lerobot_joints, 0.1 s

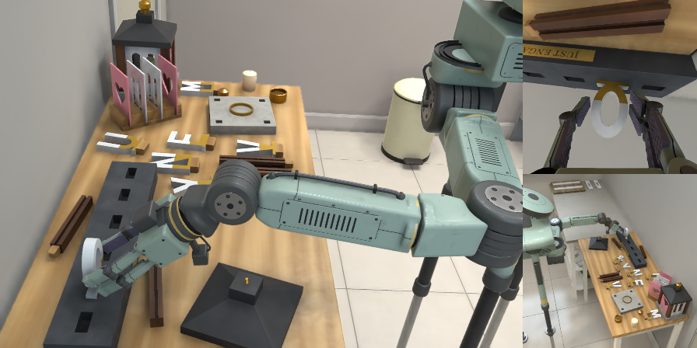R joints -85 89 86 95 -87 -44 -12, 839 306 889, 76 -10 -64, 3 99 -12, 64. Torso joints 608. Base. Camera 673 947 1489, -7 -83 -55, -100 4 7
{"j1.pos": -85.1, "j2.pos": 89.1, "j3.pos": 86.3, "j4.pos": 94.9, "j5.pos": -86.8, "j6.pos": -43.6, "j7.pos": -12.3, "grip.pos": 53, "t1.pos": 607.8, "forward.pos": 0.0, "left.pos": 0.0, "turn_left.pos": 0.0}

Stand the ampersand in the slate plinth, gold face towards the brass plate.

{"j1.pos": -85.7, "j2.pos": 89.5, "j3.pos": 86.5, "j4.pos": 95.4, "j5.pos": -87.0, "j6.pos": -43.3, "j7.pos": -12.5, "grip.pos": 59, "t1.pos": 610.0, "forward.pos": 0.0, "left.pos": 0.0, "turn_left.pos": 0.0}
